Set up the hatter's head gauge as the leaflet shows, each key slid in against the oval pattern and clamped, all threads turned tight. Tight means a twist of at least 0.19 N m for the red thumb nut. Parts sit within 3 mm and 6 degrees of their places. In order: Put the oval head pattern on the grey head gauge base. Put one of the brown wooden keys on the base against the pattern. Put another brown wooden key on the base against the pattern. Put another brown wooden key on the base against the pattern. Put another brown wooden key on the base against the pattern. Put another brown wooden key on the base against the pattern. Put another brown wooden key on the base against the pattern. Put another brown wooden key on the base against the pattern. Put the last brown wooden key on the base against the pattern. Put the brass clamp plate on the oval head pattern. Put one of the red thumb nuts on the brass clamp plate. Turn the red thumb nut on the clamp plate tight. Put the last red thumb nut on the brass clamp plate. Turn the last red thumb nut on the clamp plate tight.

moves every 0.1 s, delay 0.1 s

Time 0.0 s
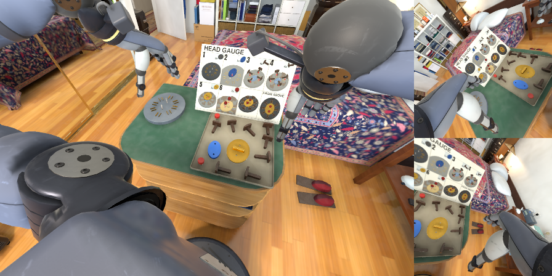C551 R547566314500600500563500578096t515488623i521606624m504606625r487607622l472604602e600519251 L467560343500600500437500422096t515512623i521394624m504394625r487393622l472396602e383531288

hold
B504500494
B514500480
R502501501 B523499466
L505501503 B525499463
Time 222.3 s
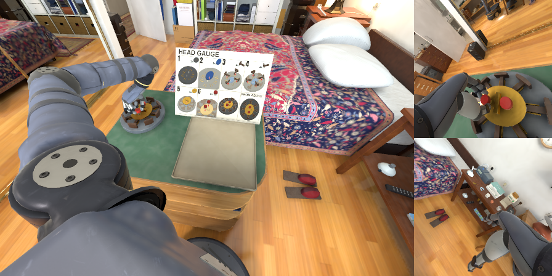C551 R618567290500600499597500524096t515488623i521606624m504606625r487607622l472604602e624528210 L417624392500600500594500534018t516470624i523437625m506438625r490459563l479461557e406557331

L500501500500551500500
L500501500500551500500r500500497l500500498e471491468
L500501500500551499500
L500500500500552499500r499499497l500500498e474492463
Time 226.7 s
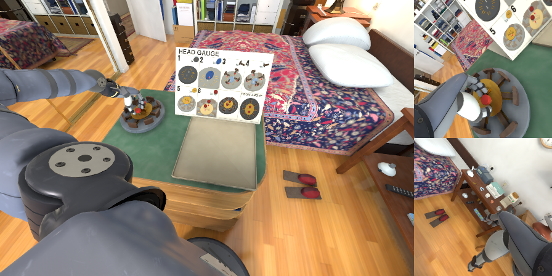C551 R618566290500600499597500524096t515488623i521606624m504606625r487607622l472604602e624528210 L417623391500600500466499406031t515476624i524430625m506431625r490459565l478460558e385540302

L500500500500475500500e497511498
L500500501500469500500e496521499
L500500501500462500500e499522505
L500499502501456500500
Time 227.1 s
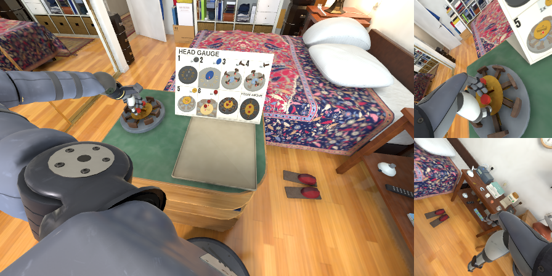C551 R618567290500600499597500524096t515488623i521606624m504606625r487607622l472604602e625528210 L418623391500600499506499400031t515476624i524430625m507431625r490460566l479460559e385543301

L500500501500451501500l500501501
L500500500500449501500
L500500500500448501500
L500501500499447500500
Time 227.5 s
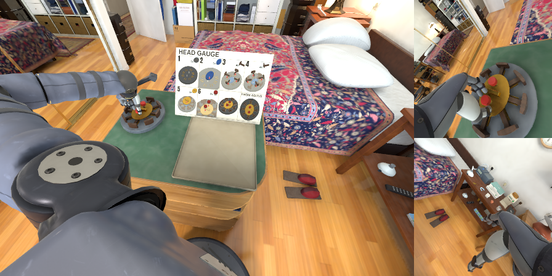C551 R618567290500600499597500524096t515488623i521606624m504606625r487607622l472604602e624528210 L417623392500600501569500428031t515476624i524430625m507431625r490460566l479461560e389549311

L500501500499447500500
L501500499499447500500
L501500499499447500500
L501501499498448500500
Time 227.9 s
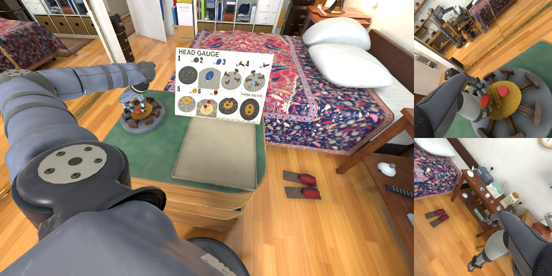C551 R618567290500600499597500524096t515488623i521606624m504606625r487607622l472604602e625528210 L417623392500600501600500499031t515476624i524430625m507431625r490460566l479461560e400555325

L501501499498448500500e530509524
L501500499499458500500
L500499500500479500500
hold
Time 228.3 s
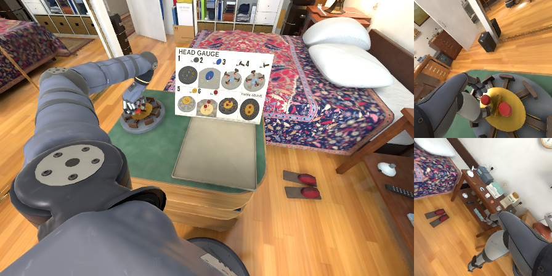C551 R618567290500600499597500524096t515488623i521606624m504606625r487607622l472604602e625528210 L418623391500600500575500566031t515476624i524430625m507431625r490460566l479461560e412559335

L500500499500500500500
hold
Lt500495500i500504500m499505500
hold
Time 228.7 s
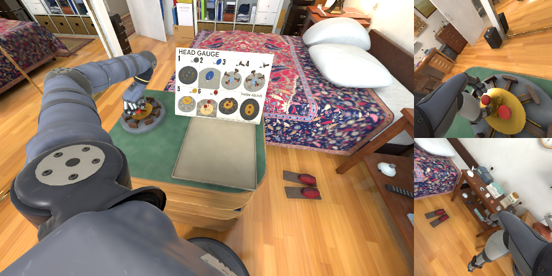C551 R618567290500600499597500524096t515488623i521606624m504606625r487607622l472604602e625528210 L418623391500600500572500570031t515476624i524430625m507431625r490460566l479461560e412559336

L500500500500502500500t500495500m500505500
L500501500t500496500i500504500m500505500
L499502500500503500500t500496500m500505500
L500501500500504500500t500501500i500504501m500500499
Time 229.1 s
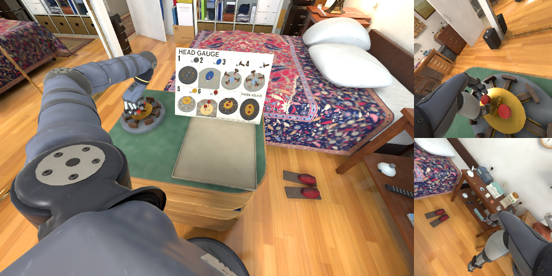C551 R618567290500600499597500524096t515488623i521606624m504606625r487607622l472604602e625528210 L418624392500600500573500568021t515471625i524435625m506437626r490460566l479461560e412559336

L500501500500507500500t500498499i499500500m500502499
L500501500500511500500t500492498i499502499m500504498r500500499l500499499
L500501500500521500500t500486496i499504498m500507498r500500497l501500497
L500500500500538500500i500505498l501500497
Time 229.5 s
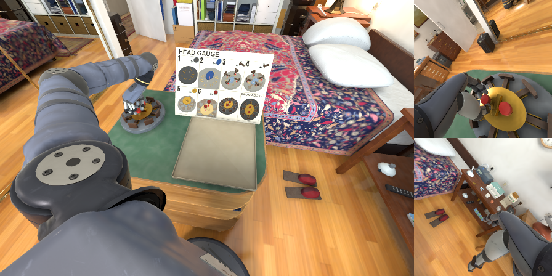C551 R618567290500600499597500524096t515488623i521606624m504606625r487607622l472604602e625528210 L418624391500600500582500557019t516471624i523436625m506437625r490460565l479461559e411559334

L499500500500550500500t500487496i500506498r500500497l501500497
L499500500500553500500t500487496r500500497l501500497
L499500500500553500500t500486496m500507497r500500497
L500500501500554499500i499505499r500500497l500500498e470487467
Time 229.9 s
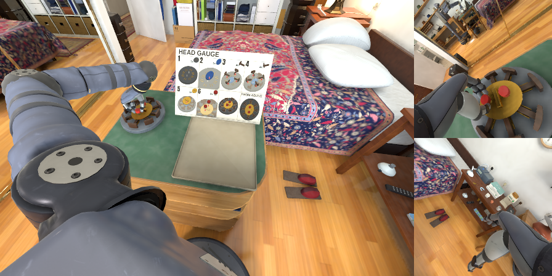C551 R618567290500600499597500524096t515488623i521606624m504606625r487607622l472604602e624528210 L417624392500600500599500487018t516470624i524437625m506438625r491460561l480461555e400555326

L500500501500554499500r500500497l500500498
L500500500500554499500e474488462
L500501500500554499500r499499498l500499498
L500501500500553499500
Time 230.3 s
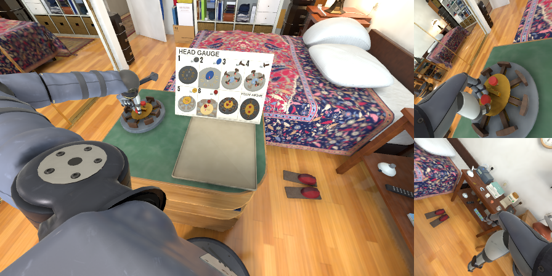C551 R618566290500600499597500524096t515488623i521606624m504606625r487607622l472604602e625528210 L418624391500600499558499418018t515470624i524437625m506438625r491460558l479461553e389549311

L500501500500548499500
L500501500501537499500i499506498r500499499l500499499
L501500500501529499500
L501500500500527499500
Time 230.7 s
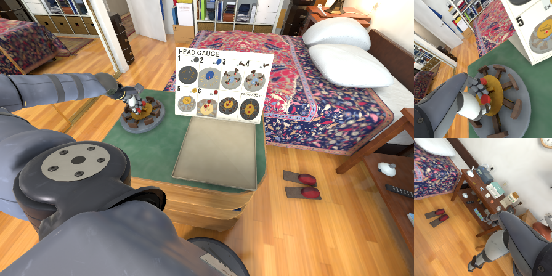C551 R618567290500600499597500524096t515488623i521606624m504606625r487607622l472604602e625528210 L417624391500600500496500400018t515470624i524437625m506437625r490459557l478459552e384544301

L500500500500526499500t501486496r500498499l500499499
L500500500500526500500
L500500500500526500500
L501500500500526500500
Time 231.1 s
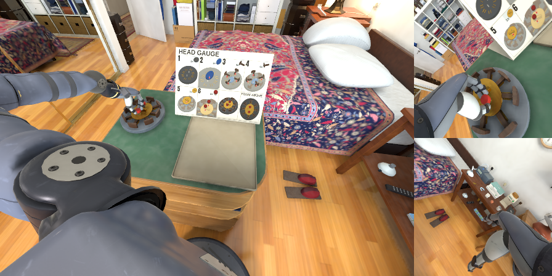C551 R618567290500600499597500524096t515488623i521606624m504606625r487607622l472604602e624528210 L417624391500600500458500409018t516470624i524437625m506438625r490457556l478458551e384544300

L501500500500525500500
L502500500500516500500
Lt497486496m500505498
hold
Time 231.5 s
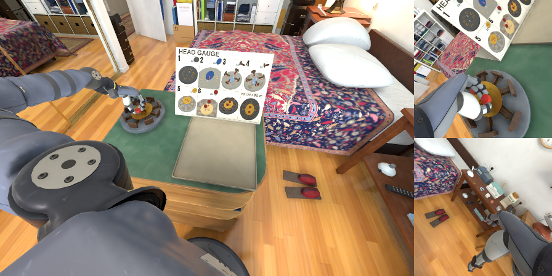C551 R618567290500600499597500524096t515488623i521606624m504606625r487607622l472604602e625528210 L417624392500600500435500424018t518470624i524436625m506439624r490457556l478458550e385549302

hold
L501500499500504500500t497476492i498511497m500509497r500500501l501500501
L501500499500507500500t499464483i497517493m499515493
L501500499500509500500t500462482i497519493m499517492l500500501
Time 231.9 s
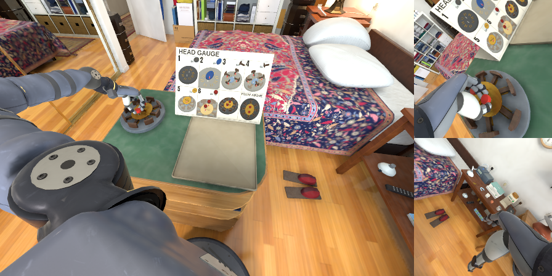C551 R618567290500600499597500524096t515488623i521606624m504606625r487607622l472604602e625528210 L417624392500600500432500426017t518469624i524437625m506439625r490457556l478458551e385550302

L502500499500511500500m499518492r499500500
L502500499500511500500t499463482i498520492m500517492
L501500499500511500500r500499499l500500499
L501500499500512500500t498463481
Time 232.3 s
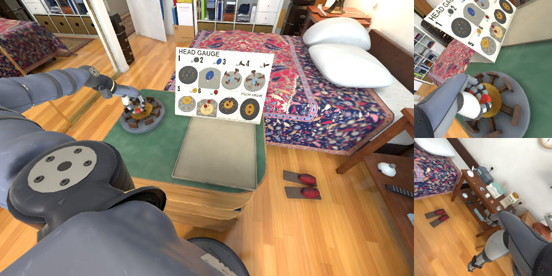C551 R618567290500600499597500524096t515488623i521606624m504606625r487607622l472604602e625528210 L417624391500600500422500437015t518468624i524437625m504440625r490457557l478458552e385552304

L502500499500514500500
L502500499499516500500
L502500499499517501500
L502500499500518501500
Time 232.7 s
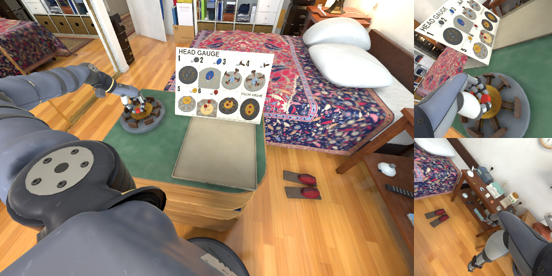C551 R618567290500600499597500524096t515488623i521606624m504606625r487607622l472604602e625528210 L417624392501600500411500455015t519468624i525438625m505440625r490457556l478458551e387553308

L502500499500518500500t496463482
L502500499499518500500
L502500499499518501500
L502500499500518501500
